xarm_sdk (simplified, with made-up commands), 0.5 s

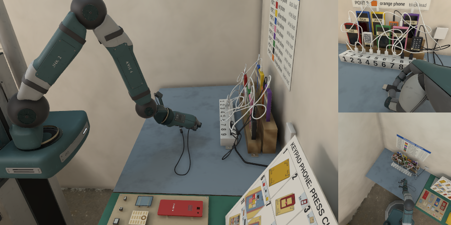R 510 279 37, 11 59 -80, 98 -19 0, 3, tips 19 33 107, 18 58 108, 6 44 65. Base. Camera 611 -655 606, -17 87 -46, 99 13 -11
arm.set_servo_cartesian([510.1, 279.0, 37.4, -179.9, -37.1, 79.1])
arm.set_gripper_position(31)
arm.move_thumb(18.8, 32.6, 106.9)
arm.move_index(18.2, 58.2, 108.3)
arm.move_middle(6.2, 43.9, 64.6)
base.move(0.0, 0.0, 0.0)

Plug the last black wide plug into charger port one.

arm.set_servo_cartesian([516.2, 285.9, 49.4, -182.4, -34.5, 83.8])
arm.set_gripper_position(0)
arm.move_thumb(19.7, 51.6, 95.9)
arm.move_index(22.2, 40.2, 96.3)
arm.move_middle(6.2, 44.9, 63.4)
